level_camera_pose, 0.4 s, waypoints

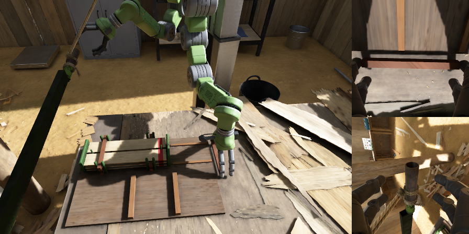R -404 429 930, -82 50 -29, 47 87 17, 81, tips 18 -49 147, 18 48 146, -18 49 146, -18 -49 147. L 176 699 504, 5 100 0, -8 0 100, 126, tips 18 85 140, 18 -84 140, -18 -78 144, -18 78 143. Base. Camera 1438, 0 69 72, 100 0 0
R399607482418550471547587517081t500500500i500500500m500500500r500500500 L544675376505600500492500600126t500500500i500500500m500500500r500500500 B500500500

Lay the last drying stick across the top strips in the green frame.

L528658376505600501492500600126t500495502i500505503m500500501r500500501
